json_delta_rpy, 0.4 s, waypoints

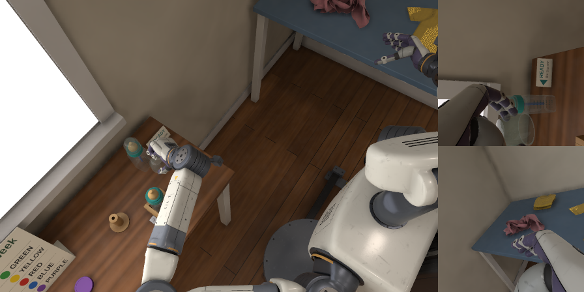R 250 -549 288, 86 17 -48, 19 -98 0, 96, tips 15 -12 123, 21 106 124, 4 106 125, -13 107 122, -28 104 102. L 616 164 213, 35 46 -82, -80 61 -1, 41, tips 16 -18 124, 24 -74 125, 7 -74 125, -10 -42 56, -22 -42 51. Base. Camera 214 330 1083, 29 -33 -90, -80 -60 -5

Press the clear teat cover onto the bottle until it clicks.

{"right": {"position": {"x": -0.1, "y": 1.2, "z": 0.4}}, "left": {"position": {"x": -28.5, "y": 66.6, "z": 25.2}, "rotation": {"roll": -0.2, "pitch": 0.1, "yaw": 4.7}, "grip": 0.29, "thumb": {"thumb_x": 1.5, "thumb_y": -27.7, "thumb_z": -7.1}, "index": {"index_x": -1.3, "index_y": 14.5, "index_z": -3.0}, "middle": {"middle_x": -0.6, "middle_y": 14.5, "middle_z": -4.3}, "ring": {"ring_x": -0.5, "ring_y": 0.5, "ring_z": 0.1}, "little": {"little_x": 0.4, "little_y": 0.0, "little_z": -0.1}}, "base": {"forward": -0.2, "left": 0.0, "turn_left": 0.0}}
